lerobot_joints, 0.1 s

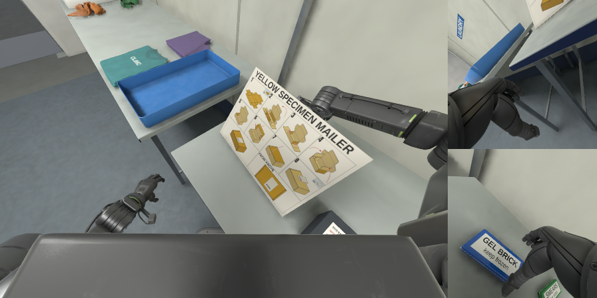R joints 83 57 -102 91 47 -72 97, 577 -380 839, 0 0 -100, 65 -76 0, 81, tips 13 -9 103, 18 88 104, 3 88 105, -10 88 103, -23 87 86. L joints -46 41 -1 134 1 -36 35, 311 260 733, 21 -3 -98, -97 14 -21, 62, tips 13 -2 104, 18 -76 105, 3 -77 105, -10 -77 102, -23 -79 90. Torso joints 681. Base. Head 0 57. Camera 122 0 1337, 54 0 -84, 0 -100 0
{"right_j1.pos": 82.6, "right_j2.pos": 56.5, "right_j3.pos": -102.1, "right_j4.pos": 90.6, "right_j5.pos": 46.5, "right_j6.pos": -72.2, "right_j7.pos": 96.9, "right_grip.pos": 100, "right_thumb_x.pos": 12.8, "right_thumb_y.pos": -9.0, "right_thumb_z.pos": 103.4, "right_index_x.pos": 17.9, "right_index_y.pos": 87.7, "right_index_z.pos": 104.3, "right_middle_x.pos": 3.4, "right_middle_y.pos": 88.1, "right_middle_z.pos": 105.2, "right_ring_x.pos": -10.2, "right_ring_y.pos": 88.2, "right_ring_z.pos": 102.6, "right_little_x.pos": -23.3, "right_little_y.pos": 86.9, "right_little_z.pos": 86.3, "left_j1.pos": -45.7, "left_j2.pos": 41.5, "left_j3.pos": -1.1, "left_j4.pos": 133.6, "left_j5.pos": 0.7, "left_j6.pos": -36.3, "left_j7.pos": 35.3, "left_grip.pos": 77, "left_thumb_x.pos": 12.9, "left_thumb_y.pos": -2.1, "left_thumb_z.pos": 104.4, "left_index_x.pos": 17.7, "left_index_y.pos": -76.4, "left_index_z.pos": 105.1, "left_middle_x.pos": 3.1, "left_middle_y.pos": -76.7, "left_middle_z.pos": 105.0, "left_ring_x.pos": -10.3, "left_ring_y.pos": -77.5, "left_ring_z.pos": 101.7, "left_little_x.pos": -23.2, "left_little_y.pos": -78.6, "left_little_z.pos": 90.4, "t1.pos": 680.9, "forward.pos": 0.0, "left.pos": 0.0, "turn_left.pos": 0.0, "pan.pos": 0.3, "tilt.pos": 57.5}

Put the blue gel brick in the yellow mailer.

{"right_j1.pos": 80.8, "right_j2.pos": 55.7, "right_j3.pos": -102.4, "right_j4.pos": 89.4, "right_j5.pos": 45.4, "right_j6.pos": -70.9, "right_j7.pos": 98.3, "right_grip.pos": 100, "right_thumb_x.pos": 13.3, "right_thumb_y.pos": -9.1, "right_thumb_z.pos": 103.6, "right_index_x.pos": 18.0, "right_index_y.pos": 87.4, "right_index_z.pos": 104.1, "right_middle_x.pos": 3.4, "right_middle_y.pos": 88.2, "right_middle_z.pos": 105.1, "right_ring_x.pos": -10.3, "right_ring_y.pos": 88.1, "right_ring_z.pos": 102.6, "right_little_x.pos": -23.4, "right_little_y.pos": 87.0, "right_little_z.pos": 86.6, "left_j1.pos": -45.8, "left_j2.pos": 41.5, "left_j3.pos": -1.1, "left_j4.pos": 133.6, "left_j5.pos": 0.7, "left_j6.pos": -36.3, "left_j7.pos": 35.3, "left_grip.pos": 77, "left_thumb_x.pos": 13.0, "left_thumb_y.pos": -2.2, "left_thumb_z.pos": 104.5, "left_index_x.pos": 17.6, "left_index_y.pos": -77.1, "left_index_z.pos": 105.2, "left_middle_x.pos": 3.3, "left_middle_y.pos": -76.4, "left_middle_z.pos": 104.9, "left_ring_x.pos": -10.1, "left_ring_y.pos": -78.0, "left_ring_z.pos": 101.2, "left_little_x.pos": -23.7, "left_little_y.pos": -79.1, "left_little_z.pos": 90.2, "t1.pos": 680.9, "forward.pos": 0.0, "left.pos": 0.0, "turn_left.pos": 0.0, "pan.pos": 0.3, "tilt.pos": 57.5}
